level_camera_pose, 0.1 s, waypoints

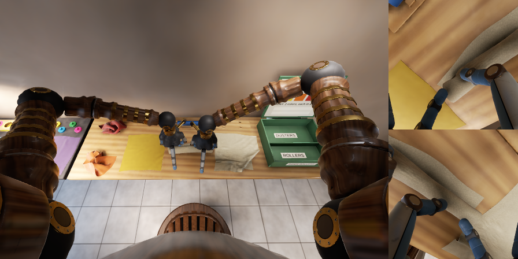R 56 820 413, -1 100 9, 99 2 -11, 39, tips 0 -29 178, 146 0 157, 0 30 179, -146 0 158. L -123 820 432, 0 100 8, 99 -1 10, 41, tips 0 31 179, 146 0 157, 0 -29 179, -146 0 157. Base. Head 0 56. Camera 872, 0 83 55, 100 0 0
R514705353499600509599502489039t500500500i500500500m500500500r500500500 L469705358500600508599499510041t500500500i500500500m500500500r500500500 B500500500 E500500

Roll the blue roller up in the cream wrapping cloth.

R514705357500600509599501488041t500499501 L469703357500600508599499511041t500499500m500501500r500500501 E502499
